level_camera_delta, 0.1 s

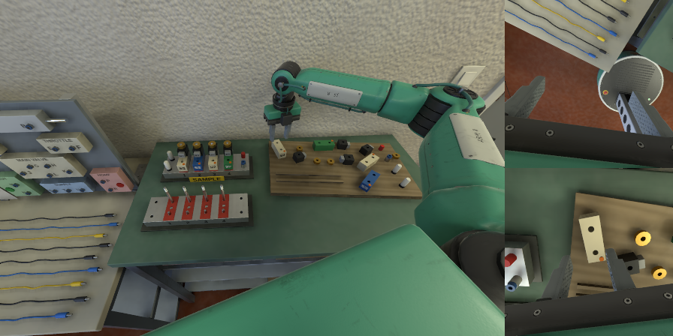R 97 454 550, 0 100 -1, 96 0 29, 44. L -533 267 77, 0 100 0, 94 0 34, 110. Base. Head -20 49. Camera 556, 0 75 66, 100 0 0

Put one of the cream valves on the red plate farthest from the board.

R505527508501500500500 L500500500 B500500500
